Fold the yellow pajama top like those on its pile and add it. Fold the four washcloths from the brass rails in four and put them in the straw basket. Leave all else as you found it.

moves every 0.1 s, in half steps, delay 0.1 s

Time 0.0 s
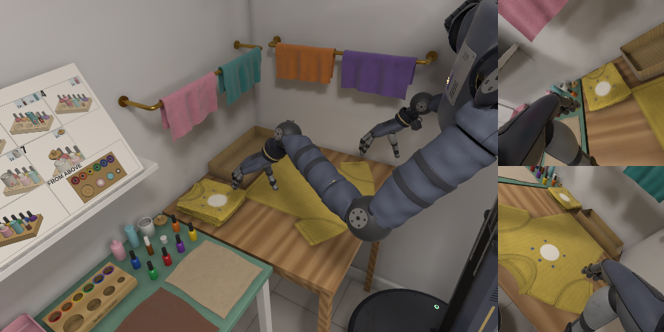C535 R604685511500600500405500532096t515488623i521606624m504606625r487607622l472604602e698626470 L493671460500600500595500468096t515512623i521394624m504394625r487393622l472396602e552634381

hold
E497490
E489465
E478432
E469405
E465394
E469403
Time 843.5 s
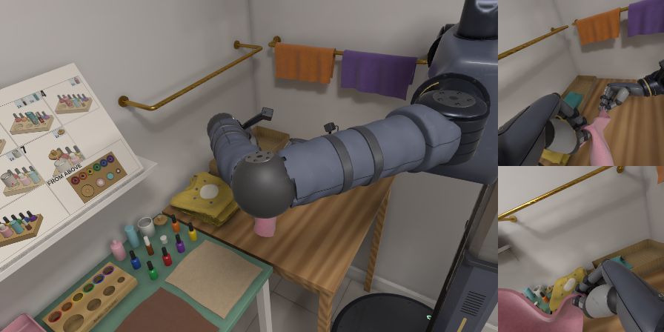C535 R512666481418546465455487588000t515540624i522551626m504546625r487547622l472549609e640662497 L496640454535593514513510401000t517460624i523448626m506453625r487453622l473452609e500582348

hold
hold
R501496502502500499500 L498500501500496500500
R503492505 L498502501503492501500
R503486510503502496500 L496502500503486501500
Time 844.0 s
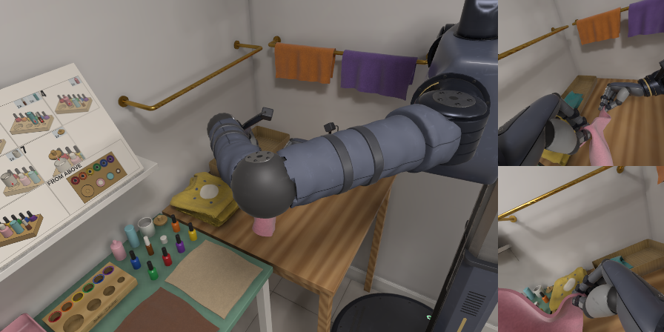C535 R512666481418546465455487588000t515540624i522551626m504546625r487547622l472549609e639662497 L496640454535593514514510401000t517460624i523448626m506453625r487453622l473452609e500582348

R502484514505502496500 L496504500505480502500
R502480514505502493500 L494504501505476502500
R503478516505502493500 L494506501505476502500
R505480515505502493500 L494504501505476502500
R505480515506504495500 L494506501505474502500e504474494
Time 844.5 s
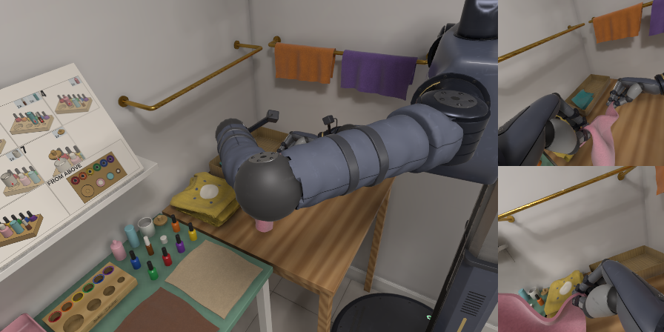C535 R513662484420550468455485588000t515540624i522551626m504546625r487547622l472549609e638661501 L494641454531592523529514405000t517460624i523448626m506453625r487453622l473452609e501580345

R505478515506504495500 L494506501505474502500
R505480515505502493500 L496506500507476501500
R504482513505502493500 L497506499508476503500t504461477
R504482513507504492500 L497506499506476504500
R503482512509504491500 L495506498507474505500
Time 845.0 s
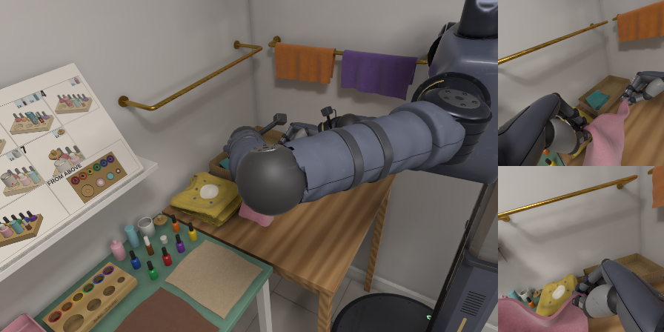C535 R515656489422557473457483589000t516540624i522551626m504546625r487547622l472549609e636660504 L493643455522591535551520416000t517460624i523448626m506453625r487453622l473452609e502577343

R504482509511502490500 L495506498509474509500
R505482511513502489500 L496504497509476509500
R504482513513502489500e476496516 L497504499509476509500
R503482512513504489500e476496514 L496506500509476509500
R505484511513504489500e476498509 L496508500509478509500
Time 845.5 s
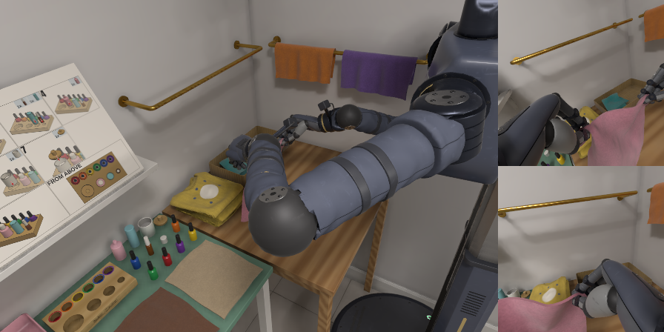C535 R516652492427565480457479588000t516540624i522551626m504546625r487547622l472549609e631659507 L491644455509589544565528429000t517460624i523448626m506452625r487453622l473452609e505592338

R504484509513502489500 L497506499509478509500
R503484507513502489500 L499508498509476509500
R503484507514502491500 L500506500509478509500e502526508
R503488507512502492500 L500506500506482508500
R503490507508502494500 L500504500505486506500
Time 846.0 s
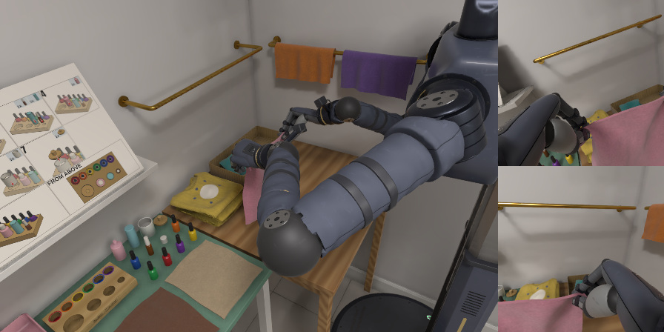C535 R517648495433574490457472586000t516540624i522551626m504546625r487547622l472549609e625658509 L490646455492586551575539447000t517460623i523448626m506452625r487453622l473452609e507601338

R503494505505502496500 L500504500504488505500
R501496502503502496500
hold
hold
hold
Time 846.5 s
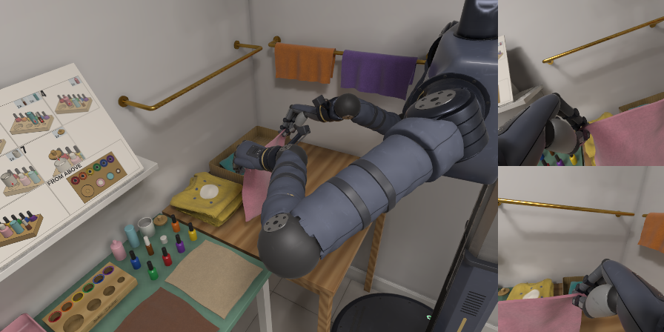C535 R518647496436577496457469585000t516541624i522551626m504546625r487547622l472549609e622658509 L489646455483583553578544456000t516460623i523447626m506452625r487453622l473452609e507604339

hold
hold
hold
hold
hold
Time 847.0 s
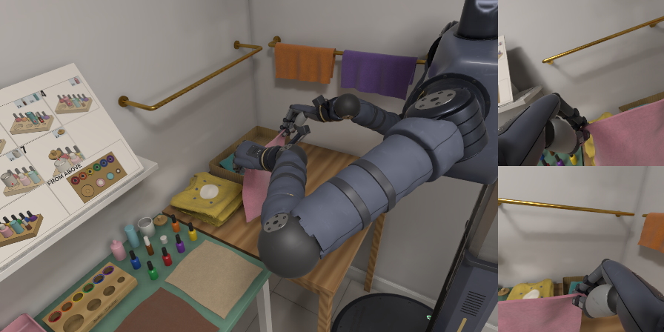C535 R518647496436577496457469585000t516541624i522551626m504546625r487547622l472549609e622658509 L489646455483583553578544456000t516460623i523447626m506452625r487453622l473452609e507604339

hold
hold
hold
hold
hold
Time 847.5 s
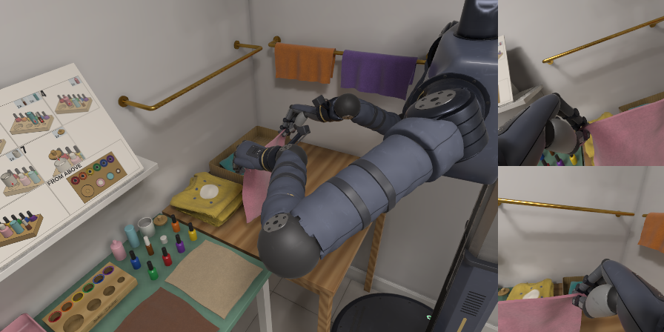C535 R518647496436577496457469585000t516541624i522551626m504546625r487547622l472549609e622658509 L489646455483583553578544456000t516460623i523447626m506452625r487453622l473452609e507604339

hold
hold
hold
hold
hold
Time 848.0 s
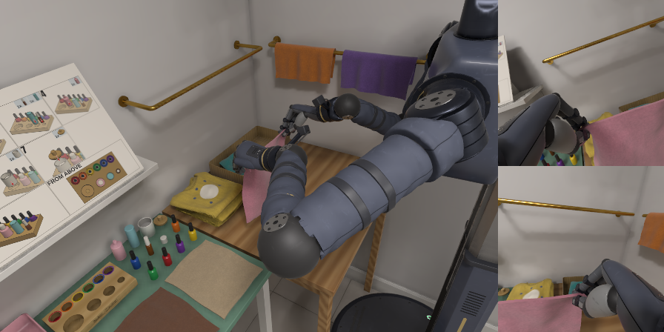C535 R518647496436577496457469585000t516541624i522551626m504546625r487547622l472549609e622658509 L489646455483583553578544456000t516460623i523447626m506452625r487453622l473452609e507604339

R507502497 L507504497
R515504490 L515508490
R523508487 L522510485
R527510483502500499500 L525512483498500501500
R527512483501500497500 L528516484
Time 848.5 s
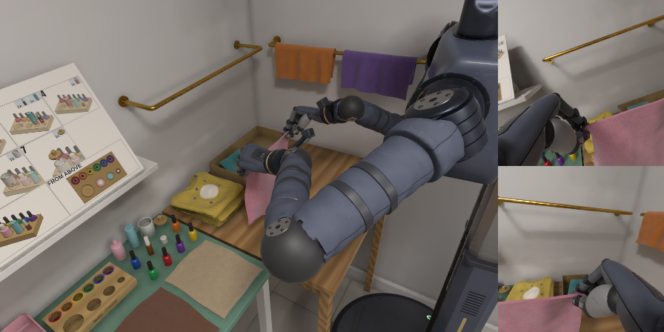C535 R521648495436577496457469585000t516541624i522551626m504546625r487547622l472549609e625659508 L492648453483583553578544456000t516460623i523447626m506452625r487453622l473452609e508605338

R526514485501500497500 L528518484498502501500
R523516487e523500502 L523520487
R521518488501498497500 L522520490
R518518491 L518520491
R514518493501500497500 L514520493498500501500
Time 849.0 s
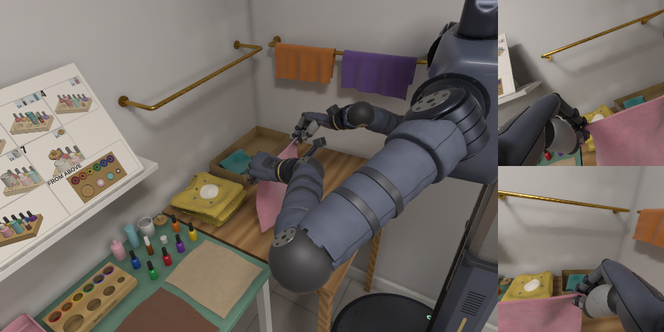C535 R527651491438578496456469584000t516541624i522551626m504546625r487547622l472549609e631659508 L498653449483584552578544455000t516460623i523447626m506452625r487453622l473452609e511608335

R511516495 L510520493498502501500
R506518495501500497500 L506520495
R505520496 L503522496498500501500
R502518499501500497500 L503522501
R497518504504500498500 L499520503501502502500
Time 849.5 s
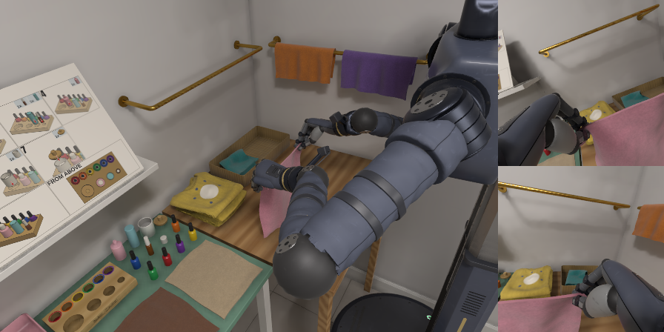C535 R530657489440580497455470584000t516541624i522551626m504546625r487547622l472549609e635659507 L501659448483584551577544454000t516460623i523447626m506452625r487453622l473452609e513610335

R494522505 L494522505502502504500
R488522508504500498500 L486522509502502504500
R484522512505500497500 L484520512502502504500
R479520512506498499500 L482520513502502504500e495508513
R480520514506498499500 L482520513502502504500e494506512
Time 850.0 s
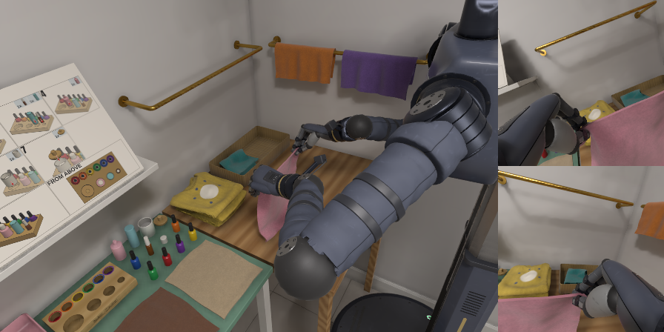C535 R527663491441581500455467583000t516541624i522551626m504546625r487547622l472549609e635659507 L498664450481583552575546453000t516460623i523447626m506452625r487453622l473452609e513614336

R482516513506498499500 L479518512504502503500e497508512
R482516513506498499500 L481516511504502505500
R481514511506498499500 L481514511503502505500
R480514514504498500500e488496512 L482514513502502504500
R480514514504498500500e488494512 L480514514502502504500
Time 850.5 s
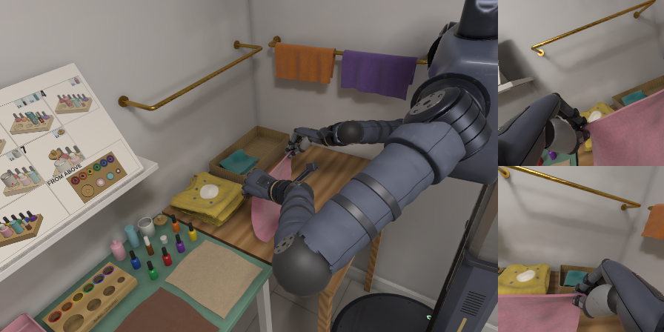C535 R521667495441581503453463580000t516541624i522551626m504546625r487547622l472549609e632659509 L493669453479581554572550452000t516460623i523447626m506452625r487453622l473452609e512616339

R480516514506498499500e489496510 L480516514503502505500
R482516513507498501500 L482516513
R483516510505498502500 L483518510504500503500
R483518510504498500500 L483518510504500503500
R483520510504496500500 L484520512503500505500
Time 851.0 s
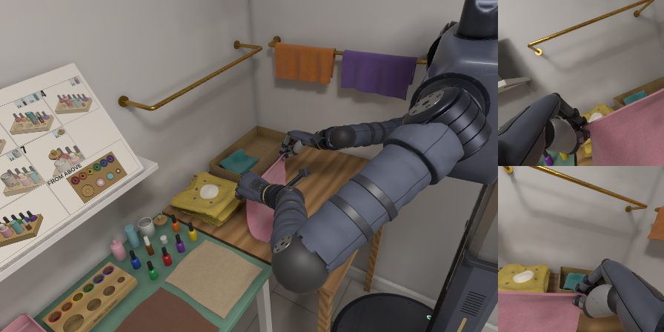C535 R516672498441580506452459577000t516541624i522551626m504546625r487547622l472549609e630658511 L488674457478579557570553453000t516460623i523447626m506452625r487453622l473452609e512619343

R484520512507496501500 L484520512
R485520511 L485520510502500504500
R486518509505498502500 L486518509504500503500
R488516508 L488518508
R492514506504498500500 L490514507501500502500
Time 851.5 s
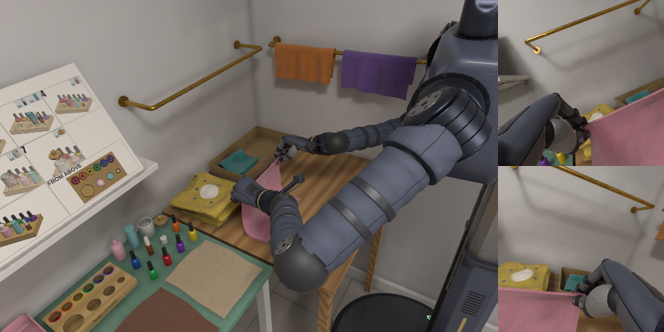C535 R512677501440580509450454574000t516541624i522551626m504546625r487547622l472549609e628657511 L484679460475577558568557454000t516460623i523447626m506452625r487453622l473452609e513624346

R494510505 L493508503501500502500
L496504502
hold
R500500500
hold
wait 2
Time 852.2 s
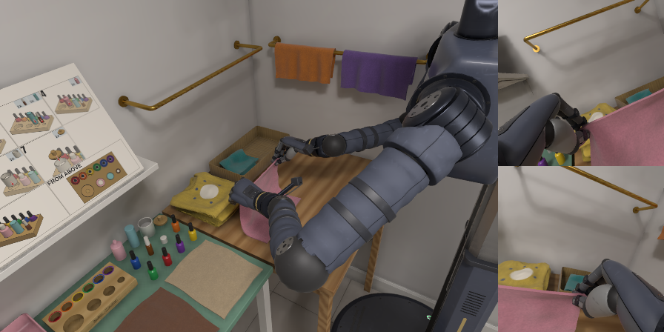C535 R511679502440580509449453573000t516541624i522551626m504546625r487547622l472549609e627657511 L482680461475577559568557454000t516460623i523447626m506452625r487453622l473452609e513626348

hold
R499504503 L499504503
R496508506503498501500 L495508504e495500509
R494512510 L493512508
R492518511502498499500 L490514511
R490522511502498499500e493496508 L490520511
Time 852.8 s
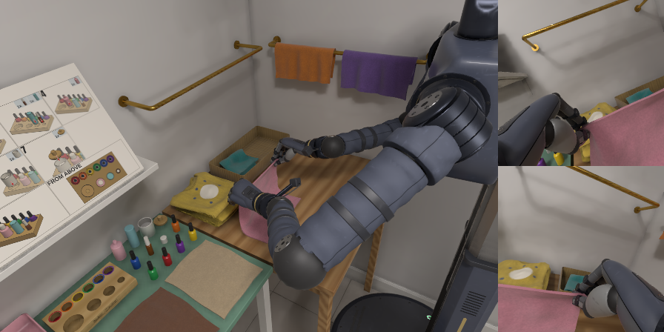C535 R510680503440579510449452572000t516541624i522552626m504546625r487547622l472549609e627657512 L481682462475577559568557454000t516459623i523447626m506452625r487453622l473452609e513626349

R489522510503498501500 L489522510
R491524509504498500500 L491522509
R491526509504496500500 L491522509
R491526509 L491522509
R493526508504498498500 L490524507
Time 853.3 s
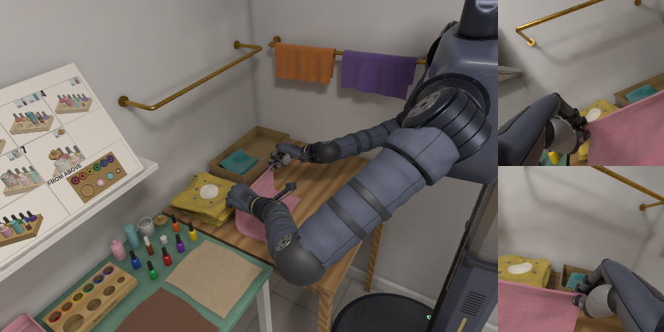C535 R507687506440579511447450569000t516541624i522552626m504546625r487547622l472549609e625657512 L478688465475577559568557454000t516459623i523447626m506452625r487453622l473452609e514630353

R492528506504498500500 L492526506
R491530504504496500500 L492526506
R494530505504496500500 L491524504
R494526505504496500500 L495524504e503510516
R496526502 L498524501e502508514
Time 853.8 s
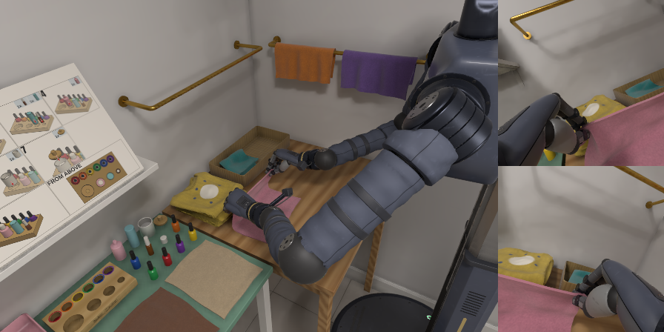C535 R505694508440579512445448566000t516541624i522552626m504546625r487547622l472549609e624657511 L476694466475577559568557454000t516459623i523447626m506452625r487453622l473452609e515634357

R502522499503498501500 L500520500
R510520493503498501500 L508520494
R517518490504498503500 L515516490
R522516485504498503500e515502499 L522516485
R525516483504498503500 L524514482
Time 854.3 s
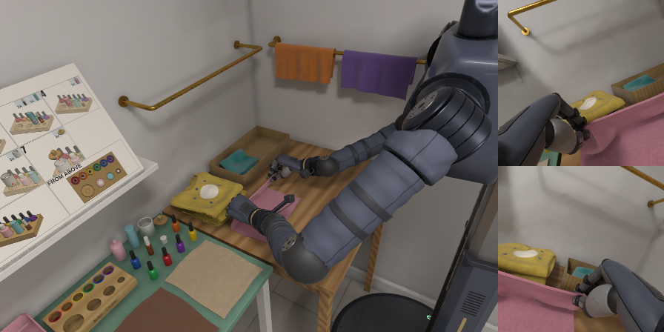C535 R506700507439578513445446563000t516541624i522552626m504546625r487547622l472549609e625658509 L477700466475577559568557454000t516459623i523447626m506452625r487453622l473452609e517636359

R525514483 L524514482
R525514483503498501500 L524514484
R524512484503498501500 L524514484
R522512485 L522510485
R524512484502498504500 L522510485
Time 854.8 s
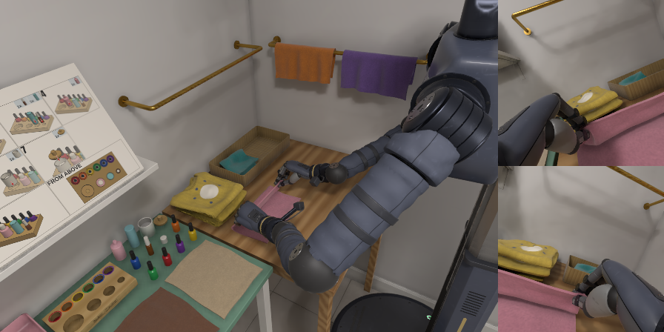C535 R513704502437577514444443561000t516541624i522552626m504546625r487547622l472549609e629659508 L484704461475577559568557454000t516459623i523447626m506452625r487453622l473452609e520638355

R524510484 L522510485
R524512484503498501500 L524512484e505502491
R522512485503500501500 L524512484e505502491
R522512485 L522512485e507502492
R522512485 L522512485
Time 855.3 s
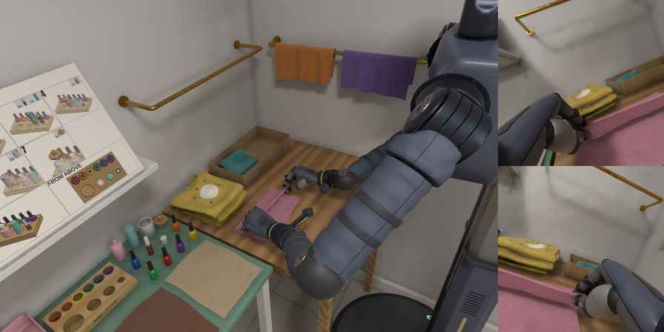C535 R519707498436575515445441560000t516541624i522552626m504546625r487547622l472549609e634660506 L490707457475577559568557454000t516459623i523447626m506452625r487453622l473452609e522639352

R522514485 L522514485
R522514485 L522514485
R520512486 L518512487
R516510488 L516512488
R514508491 L515510490
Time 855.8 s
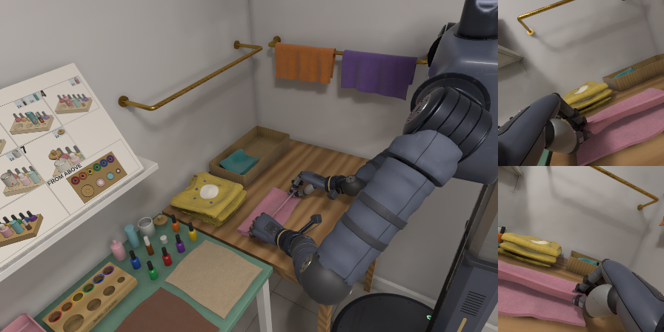C535 R525711494436575515445441560000t516541624i522552626m504546625r487547622l472549609e637660504 L496711453475577559568557454000t516459623i523447626m506452625r487453622l473452609e525640350

R510508493 L510506493
hold
hold
hold
hold
Rt505537479i497477489m501492495r500502500l500502501 Lt504466481i496525488m499509494r500498500l499498500
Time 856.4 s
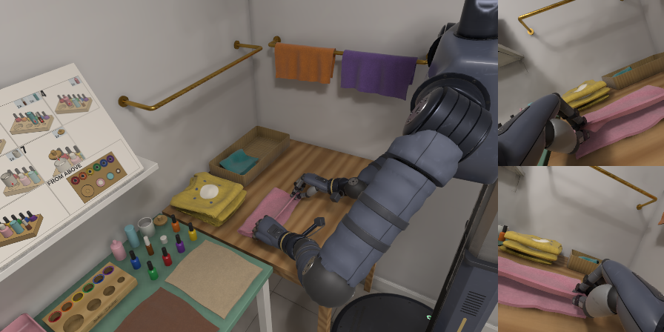C535 R526712493436575515445441560000t516541624i522552626m504546625r487547622l472549609e638660503 L497712452475577559568557454000t516459623i523447626m506452625r487453622l473452609e526640349

Rt502517492i499495498m501505499r500509501l498508501 Lt501484492i498509495m499498498r500492500l498490501
Rt499493499i499511499m499517500r500520502l499518501 Lt499508500i499489500m498484500r499483500l498484501
Rt498483500i499515500m498520500r500518500l500520500 Lt499516501i499484500m498481501r500481500l500483500
Rt498480501i499519499m498520501r501512499l501512499 Lt498519502i498484499m498482501
Rt499487501i500510499m499509500r501505499l501506499 Lt499511501i499492499m499492500r501493500l501492499
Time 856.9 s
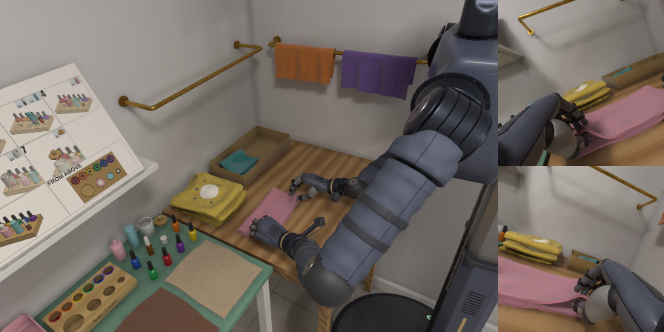C535 R526712493436575514445441560019t516531624i521564626m505565625r487566622l471569610e638660503 L497712452475577559568557454019t516470624i521435626m504435625r487434622l471434610e526640349

Rt500497500i500502499m500502500 Lt500503500i500498499
Rr500501500 Lr500499500
Ri500498500 Li500501500
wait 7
R504500498 L503500496
R512500497 L507500492
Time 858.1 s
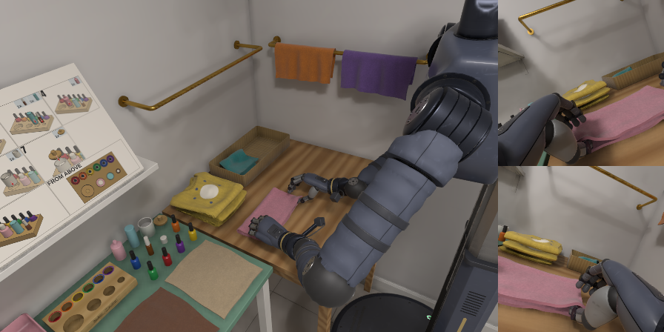C535 R526712493436575515445441560030t515524624i521569625m504570625r488570622l472572609e638660503 L497712452475577559568557454030t515476624i521431625m504430625r488430622l472428609e526640349

R519498493 L512500488
R523496491e515496508 L516496481
R523494493500502500500 L515494480
R519492498496504497500 L512492479500498500500
R513486500494508496500 L508486479498496501500
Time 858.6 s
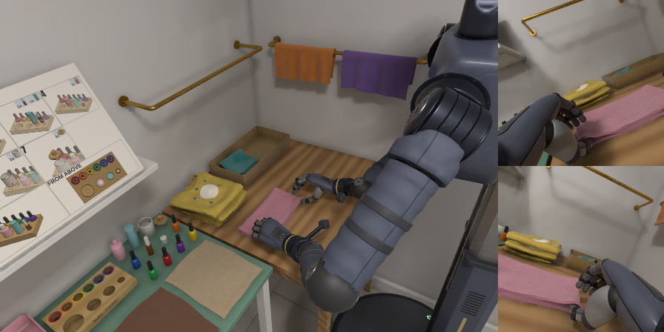C535 R530711492436575515445441560030t515524624i521569625m504570625r488570622l472572609e642659504 L500711449475577559568557454030t515476624i521431625m504430625r488430622l472428609e527639346

R509476505493514495500 L502480477497494499500
R506470504489518492500 L499476479496494497500
R504468505489518492500 L497472479495494498500e492478479
R504476503492514493500 L497478484496494500500e490480485
R501488502 L497488493e497492493
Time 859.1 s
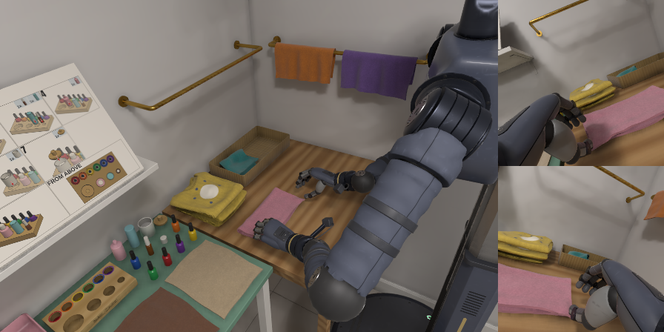C535 R534705492442580516450450571030t515524624i521569625m504570625r488570622l472572609e645660502 L501706442473579555571555456030t515476624i521431625m504430625r488430622l472428609e527635340

hold
hold
hold
R501494502495510498500t500494500i500506500m500506500r500506500l500506500 L500494491499498498500t500502500i500498500m500499500r500498500l500498500
R499488503490520494500 L499486480497496499500
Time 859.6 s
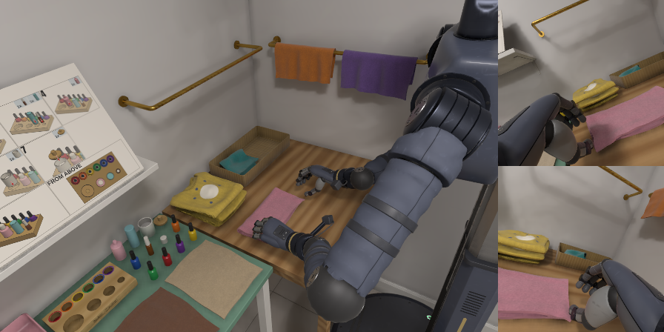C535 R534704493444581517451452573030t515524624i521569625m504570625r488570622l472572609e645660501 L500704441472579554571555456030t515476624i521431625m504430625r488430622l472428609e526634339

R495484504489526492500 L500482476497494499500
R492484506489526490500 L497484475497494499500
R491486509489526490500 L497488475497496499500
R487488511487526491500 L498488477497496499500
R485490510487528491500e459508469 L498488477497494499500
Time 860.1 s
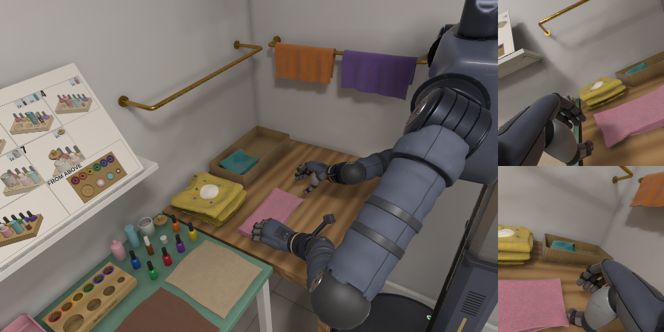C535 R533700495455587519467464587042t515519624i521575625m504575625r488576622l472578609e640663492 L500700434470581550574553458033t515478624i521429625m504429625r488428622l472426609e526631334

R485492511489528490500 L497488475497494499500
R484492512489526490500 L497490475497496499500
R485492511489526490500e448502485 L498490477497496499500
R485494511489528492500e444498498 L499492479497494499500
R485496510488526493500e446496493 L499492479497494499500
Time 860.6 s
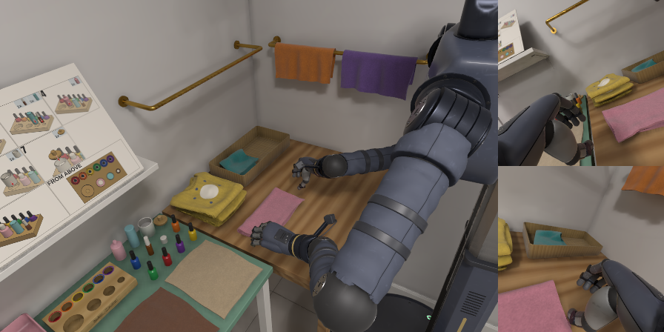C535 R529698498468593519488477596042t515519624i521575625m504575625r488576622l472578609e628664485 L499697428469583547576551461033t515478624i521429625m504429625r488428622l472426609e527626329

R485498510488526493500 L499494479497496499500
R486498509486526493500 L499494479497498499500
R489498505485526496500 L497494479
R489500505485526496500e458492491 L498494481500498500500
R488502508485528496500e455490508 L498494481
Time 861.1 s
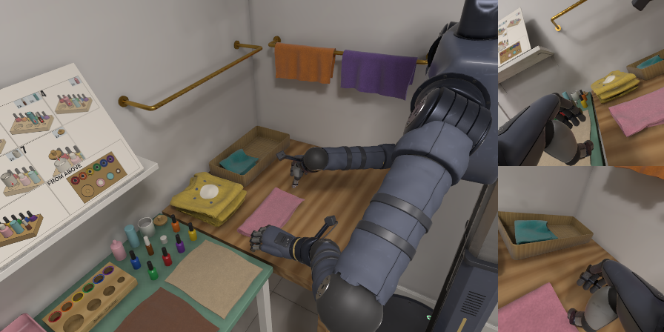C535 R526698499476596513511490599042t515519624i521575625m504575625r488576622l472578609e615663480 L499696422468584544578550462033t515478624i521429625m504429625r488428622l472426609e528623326

R488504508486528498500e456490514 L499494483500498500500
R488504508486526498500e458488514 L497494484500498500500
R489504505485526496500e460486515 L499496483500498500500
R488506503485526496500e460484515 L499496483500498500500
R488508503486526498500e462486514 L499498483
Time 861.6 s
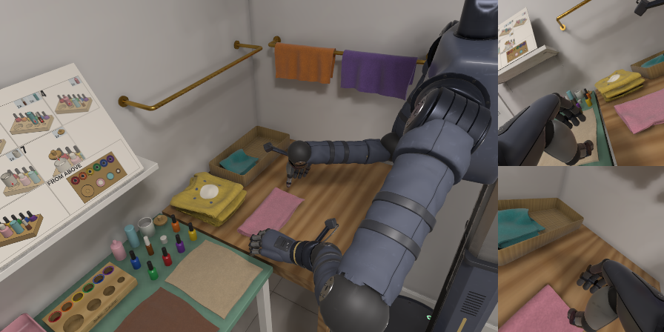C535 R523699501481598505535502593042t515519624i521575625m504575625r488576622l472578609e604660483 L498695417467584544578550463033t515478624i521429625m504429625r488428622l472426609e528620323

R489508505486524498500e467486514 L497498484500498500500
R491508504486522498500e472486516 L498498487
R493506503490518498500e477488513 L500498491
R495504503493512499500e485492510 L499500494
hold
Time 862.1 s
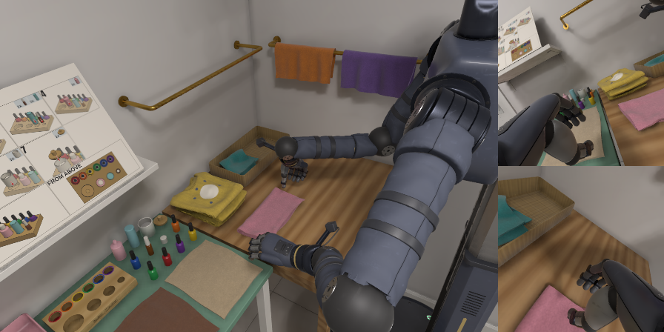C535 R520701501483599498552511585042t515519624i521575625m504575625r488576622l472578609e595657487 L498694414467584544579550464033t515478624i521429625m504429625r488428622l472426609e529617321

R500500500
L500498500
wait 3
R499504498e498498505
R498508496e495496509
R497512495e495496509
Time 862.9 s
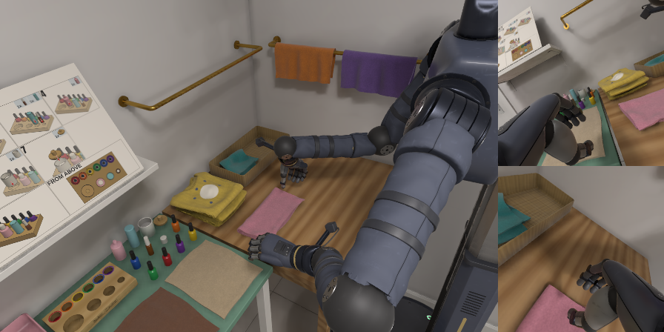C535 R520702501483599496554512583042t515519624i521575625m504575625r488576622l472578609e594656487 L497694414467584544579550464033t515478624i521429625m504429625r488428622l472426609e529617321

R497516495e496498506
R497520495e496498506
R497522493e495496507
R497522495e495496507
R498522496e496496506
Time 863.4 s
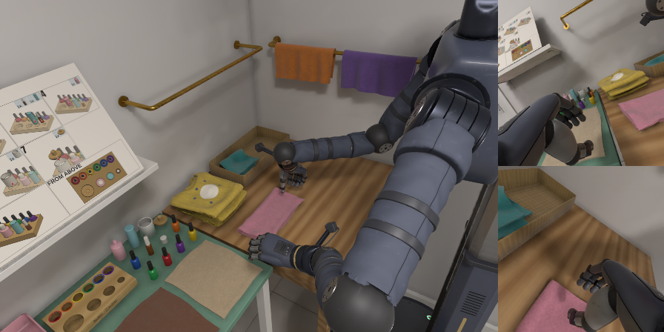C535 R519706499483599496554512583042t515519624i521575625m504575625r488576622l472578609e593655489 L497694414467584544579550464033t515478624i521429625m504429625r488428622l472426609e529617321

R501524497e496498506
R501524497e496498506
R500522500e496498506
R500518500e496496506
R500514500e495498504
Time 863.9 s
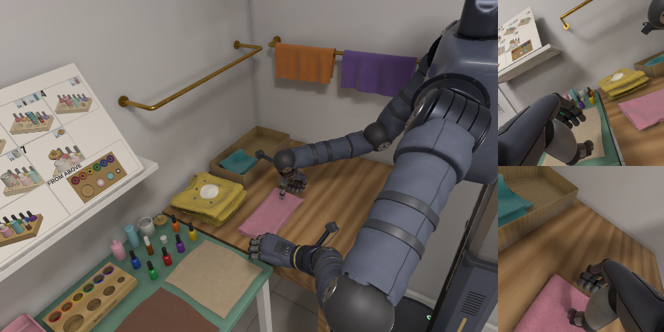C535 R519713499483599496554512583042t515519624i521575625m504575625r488576622l472578609e592654491 L497694414467584544579550464033t515478624i521429625m504429625r488428622l472426609e529617321

R500510500e496498502
R500508500e497498504
R500508500e496498506
R500508500m500500501e498498505
R500508500
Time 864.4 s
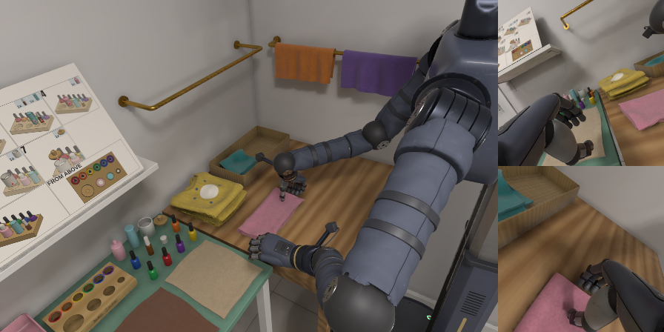C535 R519715499483599497554512583042t515518624i521575625m504575624r488576622l472578609e591653492 L498694414467584544579550464033t515478624i521429625m504429625r488428622l472426609e529617321

hold
hold
Rt500505500i500496500m500497501r500495500l500495500
hold
Ri500496500m500497501r500495500l500495500
Rt500504500i500496500m500497501r500495500l500495500
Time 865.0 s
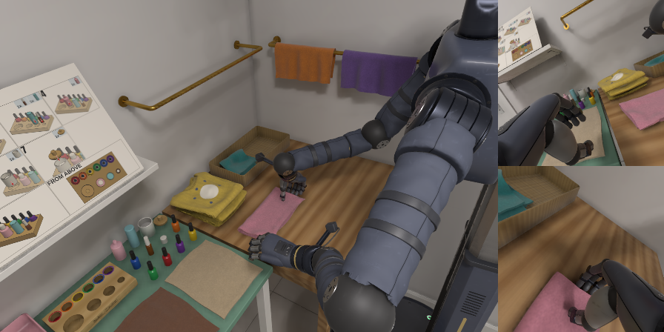C535 R519715499484599497554512583035t515522624i521571625m504572624r488571622l472573609e591653493 L498694414467584544579550464033t515478624i521429625m504429625r488428622l472426609e529617321

Ri500496500m500497501r500495500l500495500
Rt500504500i500496500m500497501r500495500l501495500
Rt500504500i500496500m500497501r500495500l501494500
Rt500505500i500496500m500497501r500494500l500495500
Rt499505500i500496500m500497501r500494500l500495500
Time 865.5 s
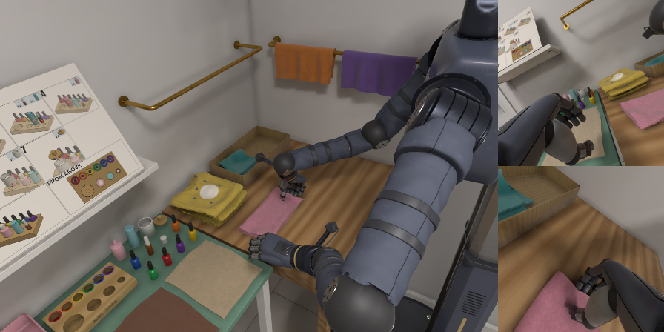C535 R519715499483599497554512583026t516525624i521565625m504568624r488563622l473565609e591653493 L498694414467584544579550464033t515478624i521429625m504429625r488428622l472426609e529617321

Rt499505500i500496500m500497501r500494500l500495500
Rt500506500i500496500m500496501r500494500l500494500
Rt500506499i500496500m500496500r500494500l500494500
Rt500507499i500495500m500496500r500494499l500494500
Rt500507499i500495500m500496500r500494499l500494500
